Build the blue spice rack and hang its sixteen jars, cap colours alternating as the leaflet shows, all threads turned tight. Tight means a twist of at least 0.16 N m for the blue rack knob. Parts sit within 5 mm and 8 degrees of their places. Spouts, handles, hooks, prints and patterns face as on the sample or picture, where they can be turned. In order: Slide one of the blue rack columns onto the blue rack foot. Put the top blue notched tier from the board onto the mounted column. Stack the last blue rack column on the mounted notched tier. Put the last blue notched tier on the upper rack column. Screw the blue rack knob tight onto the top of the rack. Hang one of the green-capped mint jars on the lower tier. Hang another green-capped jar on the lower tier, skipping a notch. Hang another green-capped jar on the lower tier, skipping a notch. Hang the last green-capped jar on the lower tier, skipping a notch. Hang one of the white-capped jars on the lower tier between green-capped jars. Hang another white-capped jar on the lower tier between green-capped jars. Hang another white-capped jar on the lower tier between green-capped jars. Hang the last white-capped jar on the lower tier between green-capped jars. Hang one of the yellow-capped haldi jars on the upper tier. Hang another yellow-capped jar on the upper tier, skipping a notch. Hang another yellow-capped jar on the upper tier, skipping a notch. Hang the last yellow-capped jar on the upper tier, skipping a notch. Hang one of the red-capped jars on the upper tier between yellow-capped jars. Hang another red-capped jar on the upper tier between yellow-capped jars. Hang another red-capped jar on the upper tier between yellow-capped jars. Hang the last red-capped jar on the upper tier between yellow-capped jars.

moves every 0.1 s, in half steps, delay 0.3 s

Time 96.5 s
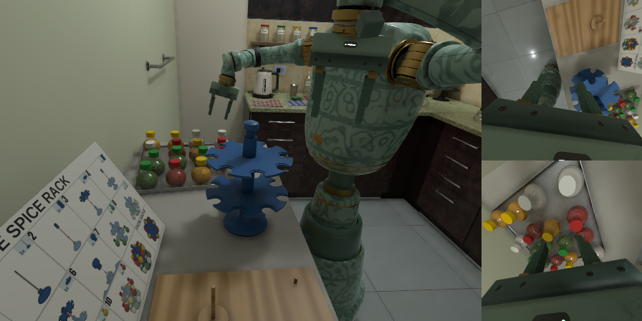C526 R483582527474595481595529510056e525529604 L543534368500600500408500539060e611504359

R474508456516420541500e490506489
R476506457518420544500e491508487
R480504458520422544500e493508488
R484502459520426544500e493506488
R487502462522430543500e492506490
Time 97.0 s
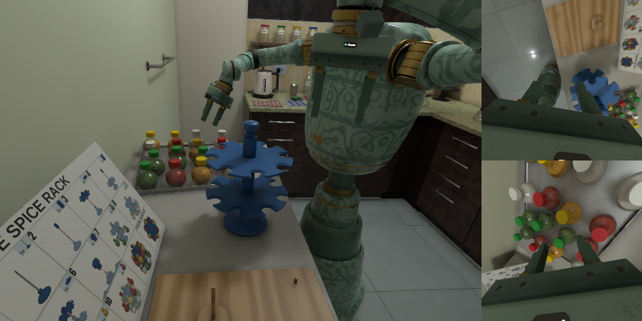C526 R475585515460586468548549572056e522531600 L543534368500600500408500539060e611504359

R489502462522434543500e492506490
R493500463520438542500
R494498466519442540500
R498500468517448537500
R499500471516454535500
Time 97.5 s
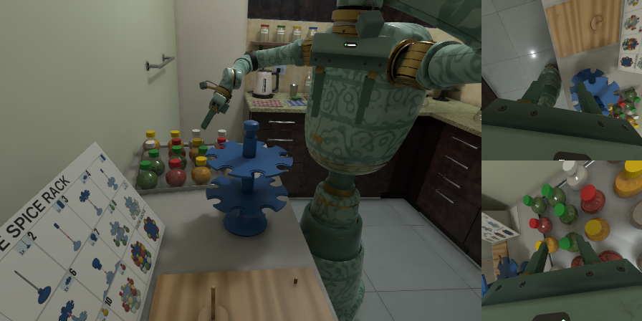C526 R471586504452576456476537590056e519533597 L543534368500600500408500539060e611504359

R502500476515460531500
R503498480514466526500
R502498484511472523500
R503500486508478517500
R502500490505486512500
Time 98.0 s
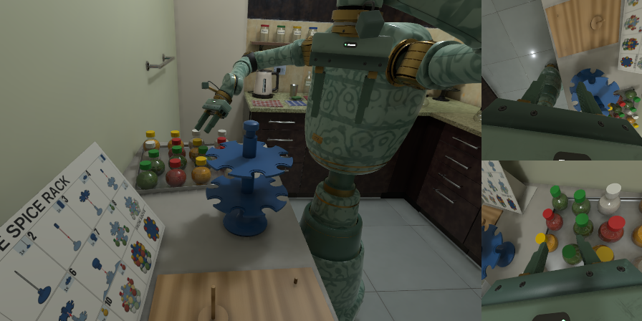C526 R471586497450568446434510574056e518534594 L543534368500600500408500539060e611504359

R501500496502492507500
hold
hold
R500498500
hold
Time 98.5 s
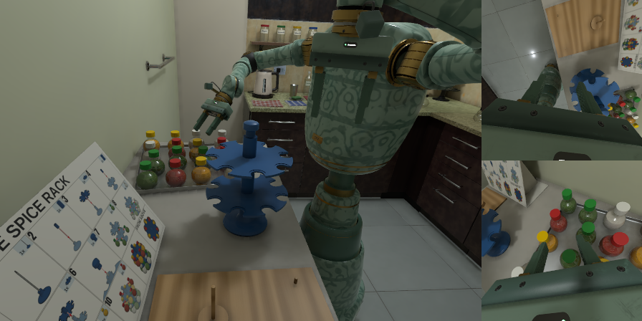C526 R471586495450566443425500566056e518534594 L543534368500600500408500539060e611504359

R502500500
R502510500
R502520500
R500532500
R502540500
R502536500
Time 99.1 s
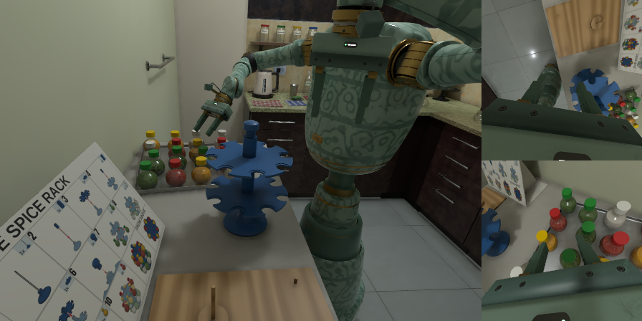C526 R472587495450566443425500566056e518534594 L544534368500600500408500539060e611504359

R502524500
R500510500
hold
hold
hold
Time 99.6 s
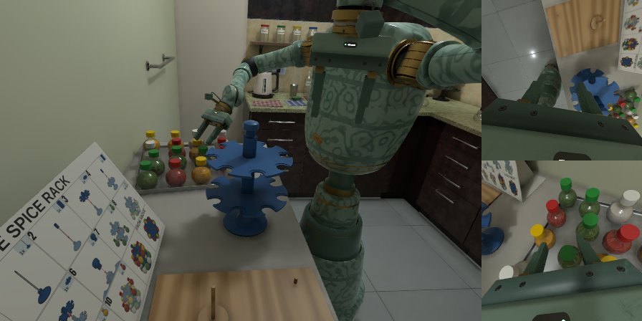C526 R472596495450566443425500566056e518539592 L543534368500600500408500539060e611504359

hold
R500514508
R500530515
R501538511
R501538504
R502526500
R502512500
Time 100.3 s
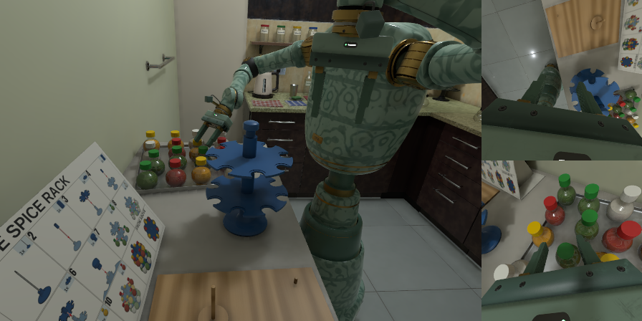C526 R471600497450566443425500566056e520541593 L543534368500600500408500539060e611504359

R500502500
hold
hold
R500498500500500500460
R502500500500500500460
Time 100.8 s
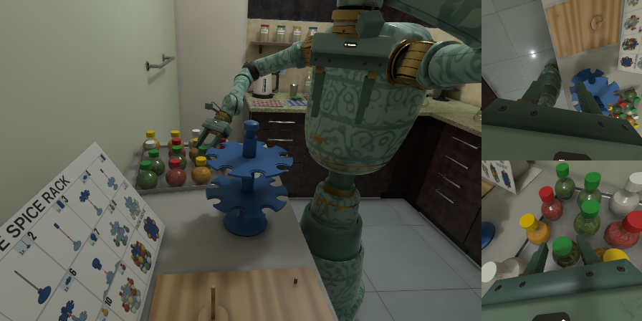C526 R471605497450566443425500566056e520543592 L544534368500600500408500539060e611504359

R502500500500500500460
R502500500500500500490
R500500500500500500490
R500500500500500500490
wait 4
R500486500
R500468500
R500440500
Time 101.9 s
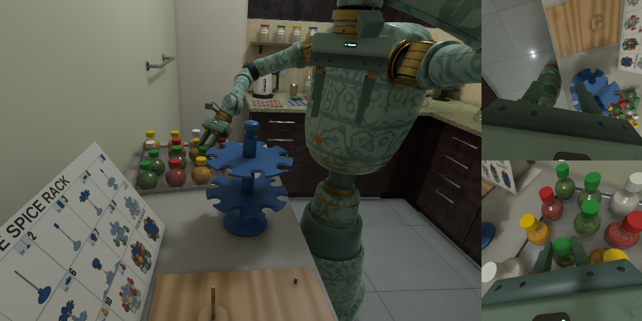C526 R472604497450566443425500566035e520543592 L544534368500600500408500539060e611504359

R502418500
R504404493500498500500
R506406483500496500500
R517426457500488500500
R529452433500482500500
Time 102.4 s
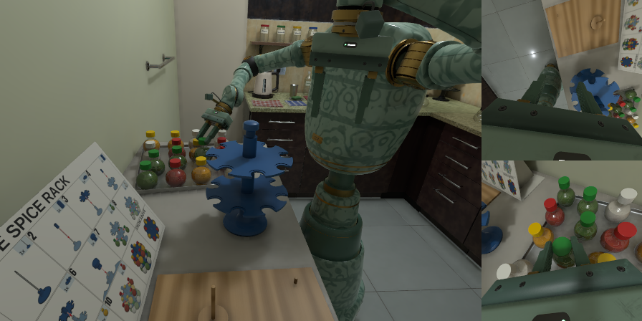C526 R472591497450566443425500566035e519534595 L543534368500600500408500539060e611504359

R539476413500478500500
R544492402500476500500
R544498398498476500500
R544500400498476500500
R543514406500476502500
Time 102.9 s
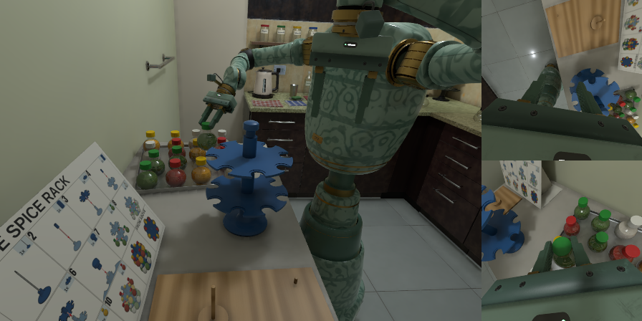C526 R477577483457566438418500557035e513530588 L543534368500600500408500539060e611504359

R538534417500480500500
R527562443500486500500
R517578467498490500500
R517572475498492500500
R519554476500494500500
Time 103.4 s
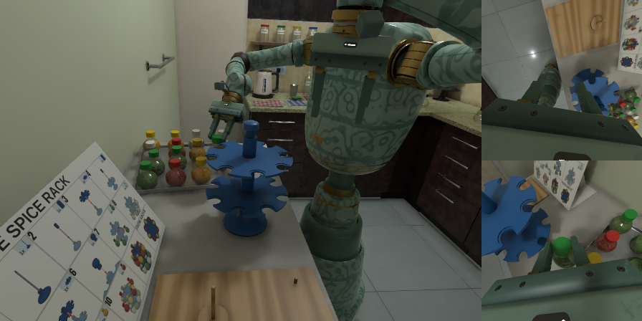C526 R489582456473566430407500537035e506536565 L543534368500600500408500539060e611504359

R519530472500494500500
R517510473500494500500
R510500484
hold
hold
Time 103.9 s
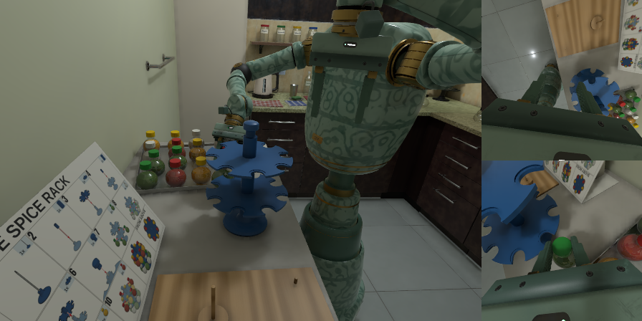C526 R493596448478566428405501530035e507543557 L543534368500600500408500539060e611504359

hold
hold
R504500491
R509500482
R513498472
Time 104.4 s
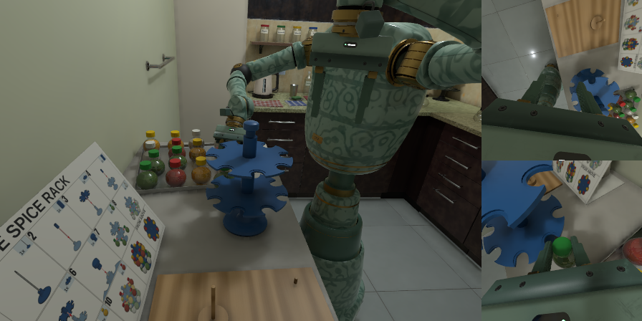C526 R494596447478566428404500529035e507543556 L543534368500600500408500539060e611504359

R516498469
R518498471
R514500477
R510504486
R505508497
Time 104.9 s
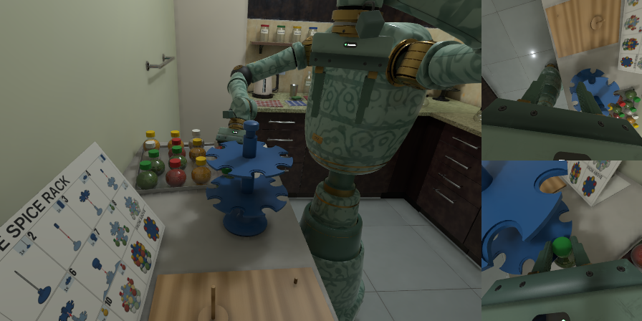C526 R497596440478566428404500529035e508545550 L543534368500600500408500539060e611504359

R509506504
R518502509
R536500513
R552498515e512526518
R561498511
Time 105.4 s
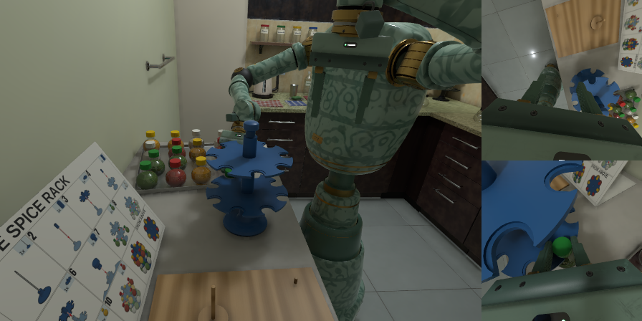C526 R500598439478566428404500529035e509547549 L543534368500600500408500539060e611504359

R565500504
R566500494
R564500485500498500500
R560498476
R557498469
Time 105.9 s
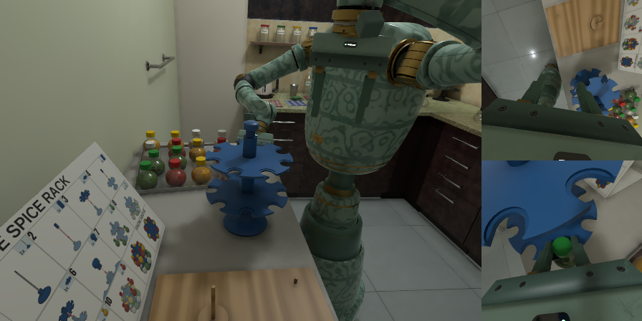C526 R516598441478566428404500529035e512554550 L543534368500600500408500539060e611504359

R551498461
R543500459
R531498469
R518498478
hold
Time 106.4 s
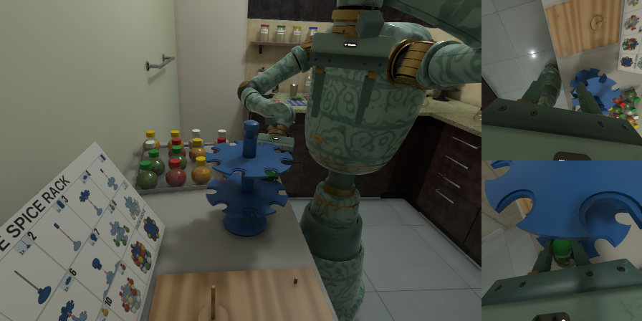C526 R530598432479566428404500529035e516559539 L544534368500600500408500539060e611504359

hold
hold
hold
R502500500
hold
hold
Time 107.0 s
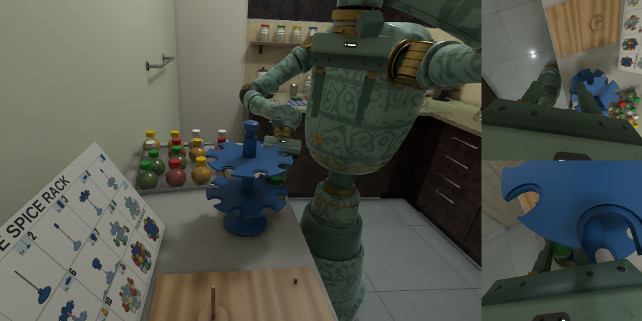C526 R532598429479566428404500529035e517560536 L543534368500600500408500539060e611504359

R500498500
R500498500500500500520
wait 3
R501498502
R503492513
R506484526
R505472545500502500500
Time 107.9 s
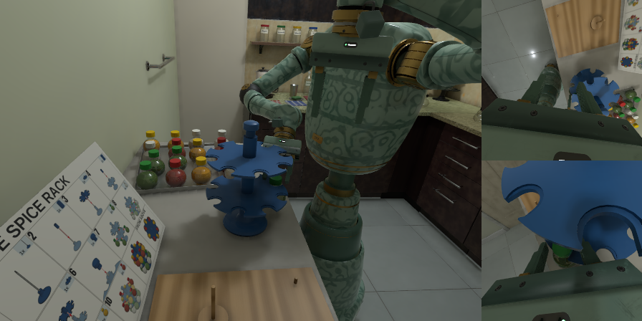C526 R532598429479566428404500529055e517560536 L544534368500600500408500539060e611504359

R496464557500506500500
R466472553500510500500e489492551
R434484541500514500500
R408496530500520500500
R393502522500524500500
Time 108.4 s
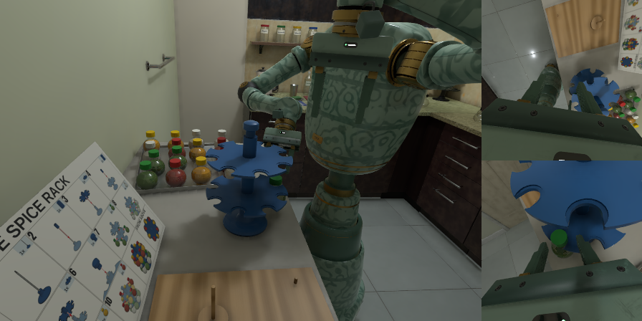C526 R532592437477566428405500530055e515558543 L544534368500600500408500539060e611504359

R389506521500524500500
R389504521500522500500
R389504521500522500500
R389504521500524500500
R392504520500524502500
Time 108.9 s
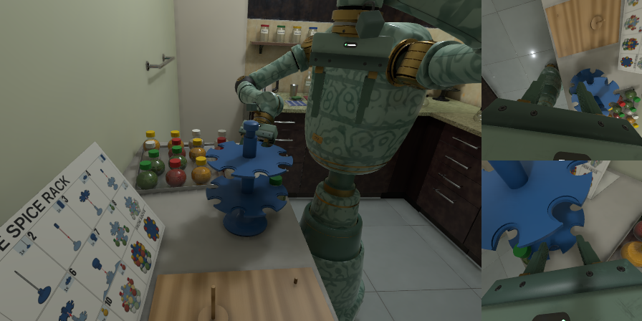C526 R506591446464566434413500549055e512553554 L544534368500600500408500539060e611504359

R392504520500524502500
R392504520500524500500
R392504520500522500500
R392504520500522502500
R391504522501524502500
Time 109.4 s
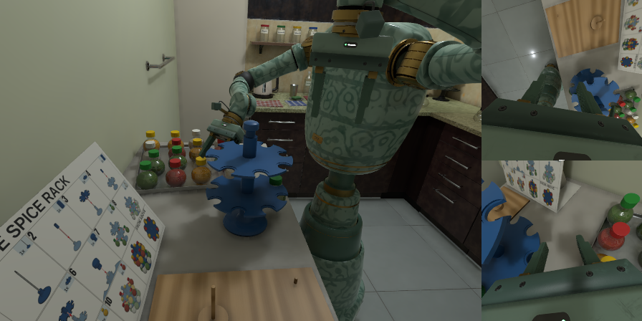C526 R479593451451566442424500564055e510550554 L543534368500600500408500539060e611504359

R392502520502524500500
R394502521500522500500
R400504518500522500500
R409502516500520502500
R433502512500514502500
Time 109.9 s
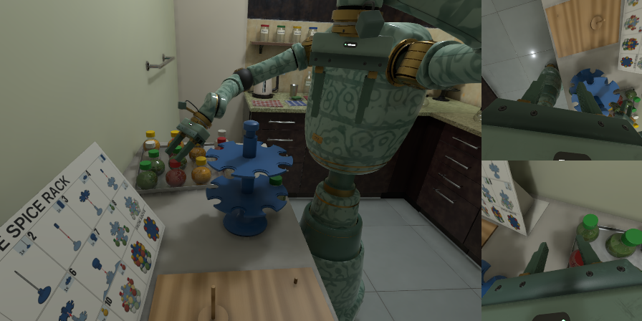C526 R446594457440566455441500580055e508546545 L543534368500600500408500539060e611504359

R459500508500510502500
R483500504
hold
hold
hold
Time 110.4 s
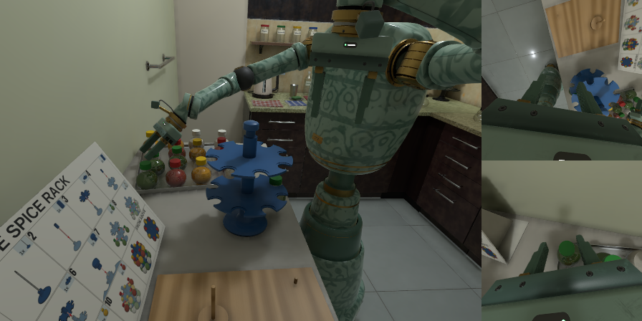C526 R428595460434565464452500588055e509543535 L543534368500600500408500539060e611504359

hold
R500518500
R498534501
R498542501
R498538501
R500526502
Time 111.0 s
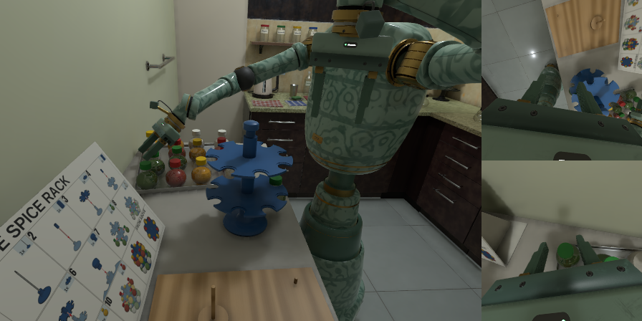C526 R427598460434565464452500588055e510545533 L544534368500600500408500539060e611504359

R502512500
hold
hold
R500498500500500500460
R500498500500500500460
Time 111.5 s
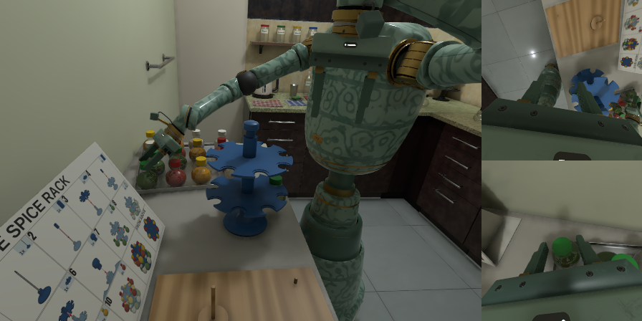C526 R427605461434565464452500588055e512547530 L543534368500600500408500539060e611504359

R500500500500500500460
hold
hold
hold
R502484500500498500500
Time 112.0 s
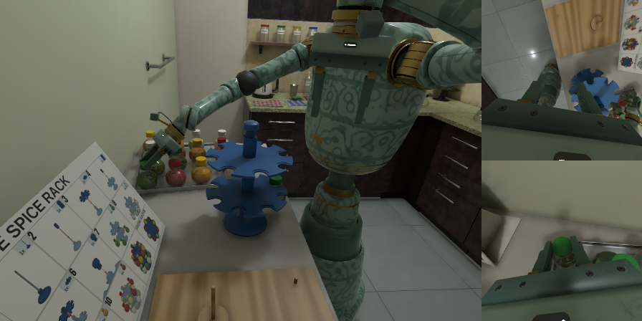C526 R427605460434565464452500588035e512547529 L544534368500600500408500539060e611504359

R502464500500496500500
R500436500500494500500
R502414500500490500500
R510396501500486500500
R523394498500482500500
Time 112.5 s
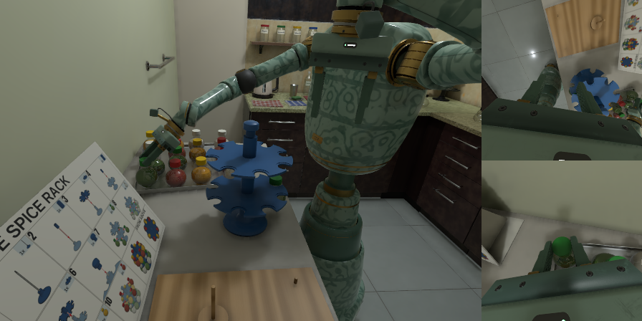C526 R427598460435565462450500587035e509544534 L543534368500600500408500539060e611504359

R551410492500478500500
R579432489500474498500
R600460486500472498500
R611488485500470500500
R613514485500470500500
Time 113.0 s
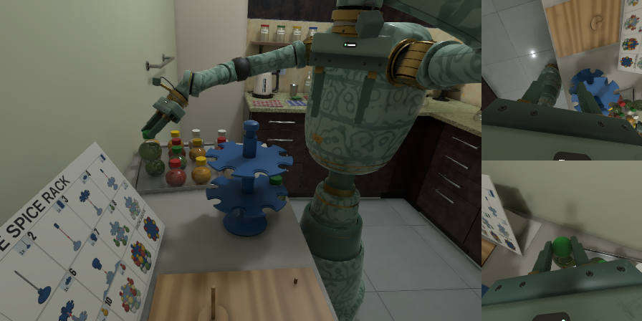C526 R437574459442566452436500577035e505535548 L543534368500600500408500539060e611504359

R611532487499472498500
R607548486499472498500
R600562486500470500500
R596570487500470500500
R592568486500472498500
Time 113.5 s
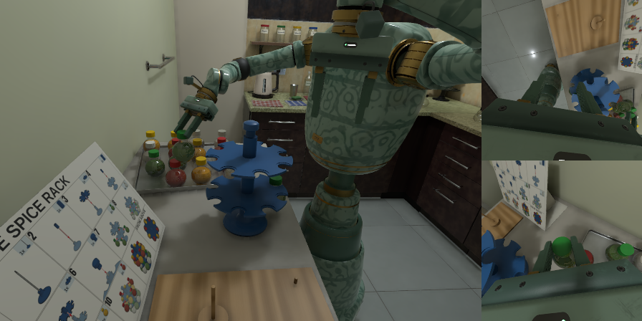C526 R466578455456565438418500558035e506539559 L543534368500600500408500539060e611504359

R587562481500474498500
R579548475500474500500
R555528471500478500500
R532512473500486500500
R515502483500492500500
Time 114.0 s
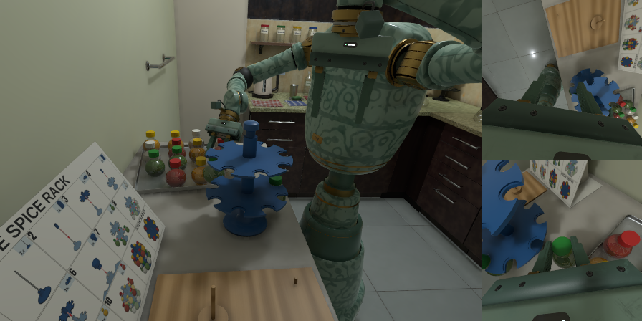C526 R489595451473566430406500535035e510548560 L543534368500600500408500539060e611504359

hold
hold
hold
hold
R504498491
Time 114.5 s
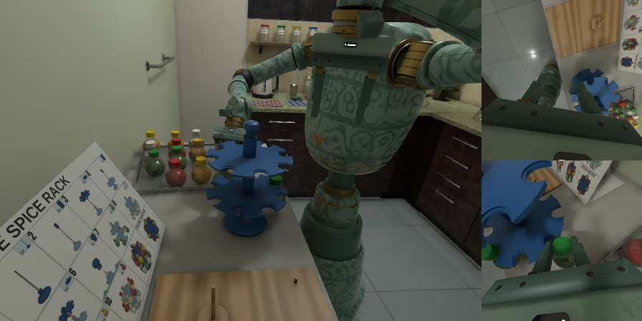C526 R493596447478566428404500528035e510549557 L543534368500600500408500539060e611504359

R509498482
R515498473
R519500468
R518500470
R517500475
R510504486
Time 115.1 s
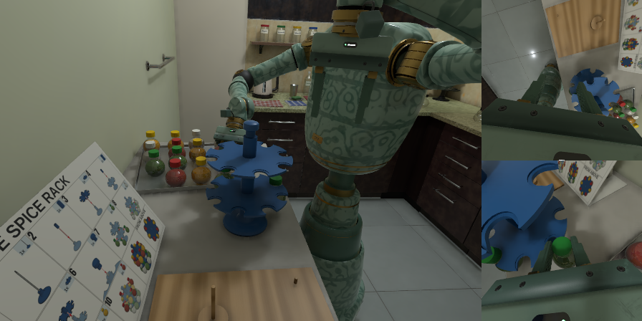C526 R495596442478566428404500528035e510550552 L543534368500600500408500539060e611504359

R505508497
R509506504
R520502511
R537500516
R552498515e514526518
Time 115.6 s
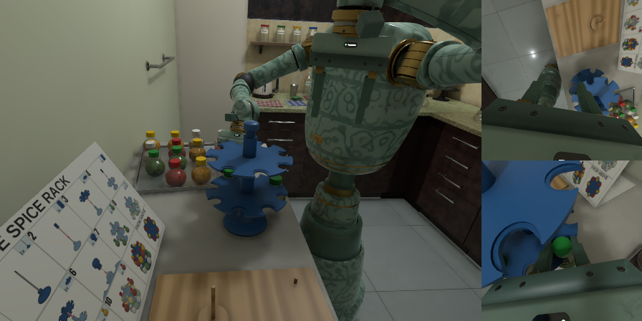C526 R498598438478566428404500529035e511552549 L543534368500600500408500539060e611504359

R559498511
R563500504
R566500494
R566498486
R564498477
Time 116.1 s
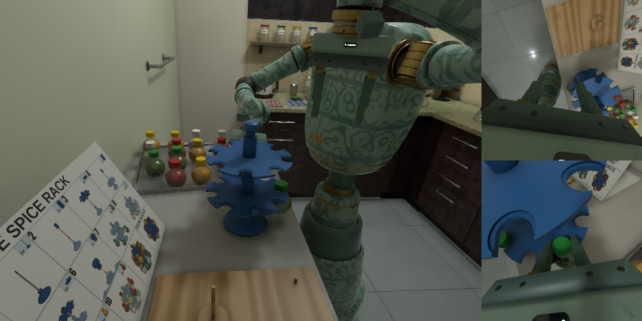C526 R510598441478566428404499529035e514558552 L543534368500600500408500539060e611504359

R557500469498500500500
R551500461
R543498459
R531498467
R518498478
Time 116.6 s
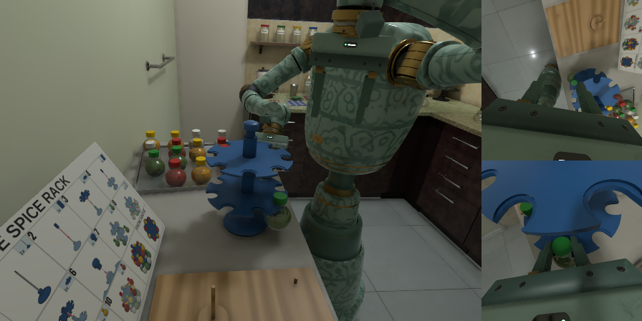C526 R526598435478565428404500529035e519564543 L543534368500600500408500539060e611504359

R509498490
hold
hold
hold
hold
